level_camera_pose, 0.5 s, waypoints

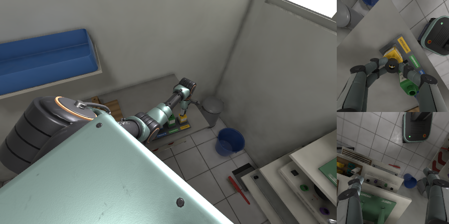R 515 507 -84, 0 100 0, -77 0 64, 126, tips 0 -75 146, 12 74 147, -12 74 147. L 94 742 518, 1 100 4, -31 4 -95, 20, tips 0 19 145, 12 -18 146, -12 -18 146. Base. Head 40 55. Camera 875, 0 82 57, 100 0 0
R629627229500600500423500564126t500500500i500500500m500500500 L524686379501600504469504405020t500500500i500500500m500500500 B500500500 E500500

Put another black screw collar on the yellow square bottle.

L524689379501600504469504405005t500485494i500513496m500512496 E499500
